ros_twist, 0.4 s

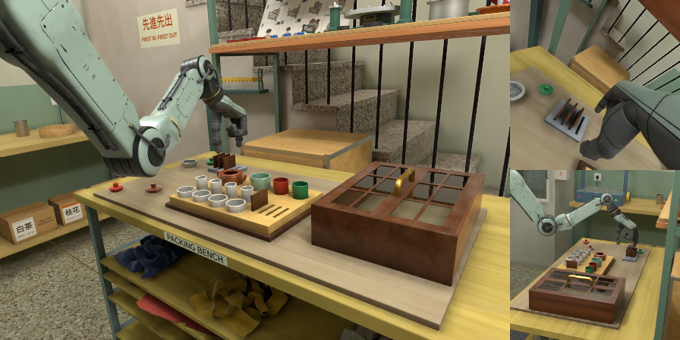R 736 118 112, -1 0 -100, 99 -17 -1, 46, tips 19 11 149, 19 101 150, 8 53 90, -13 49 79. Base. Camera -151 -499 351, 82 49 -29, 50 -87 -5

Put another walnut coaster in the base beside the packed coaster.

twist: {linear: {x: 0.057, y: 0.057, z: -0.046}, angular: {x: 0.00, y: 0.00, z: 0.00}}
gripper: {position: 0.046}
thumb: {thumb_x: 0.000, thumb_y: 0.000, thumb_z: 0.000}
index: {index_x: 0.000, index_y: 0.000, index_z: 0.000}
middle: {middle_x: 0.000, middle_y: 0.000, middle_z: 0.000}
ring: {ring_x: 0.000, ring_y: 0.000, ring_z: 0.000}
cmd_vel: {linear: {x: 0.000, y: 0.000}, angular: {z: 0.000}}
